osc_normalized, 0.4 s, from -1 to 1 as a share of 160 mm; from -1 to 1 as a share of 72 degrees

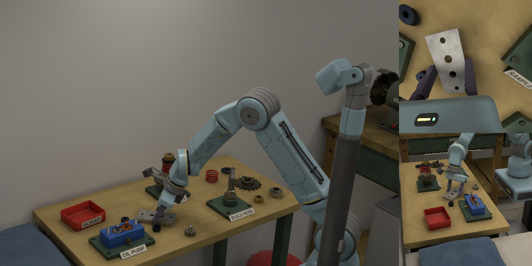R 564 240 21, 30 30 -90, 70 -71 0, 55. Base. Camera -824 1228 1029, 71 -58 -40, -61 -79 6

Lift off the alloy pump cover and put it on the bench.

[0.001, -0.010, -0.032, 0.002, -0.003, -0.004, -0.28, 0.000, 0.000, 0.000]
